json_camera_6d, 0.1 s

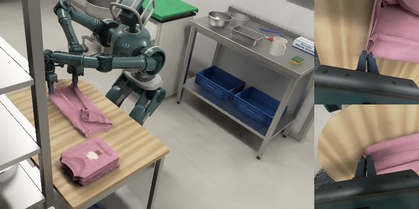R -477 -116 1853, -16 88 44, 64 43 -63, 5. L -588 -74 1775, -7 84 53, 63 45 -63, 5. Base. Camera 1892, 14 -80 -58
{"right": {"position": [-0.477, -0.116, 1.853], "rotation": [0.750, -0.180, 0.637, 0.642, 0.430, -0.635], "gripper": 0.005}, "left": {"position": [-0.588, -0.074, 1.775], "rotation": [0.772, -0.291, 0.565, 0.631, 0.450, -0.631], "gripper": 0.005}, "base": [0.000, 0.000, 0.000]}

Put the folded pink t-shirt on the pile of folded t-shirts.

{"right": {"position": [-0.467, -0.132, 1.831], "rotation": [0.750, -0.169, 0.639, 0.633, 0.461, -0.621], "gripper": 0.000}, "left": {"position": [-0.578, -0.091, 1.753], "rotation": [0.772, -0.289, 0.566, 0.628, 0.483, -0.610], "gripper": 0.000}, "base": [0.000, 0.000, -0.001]}
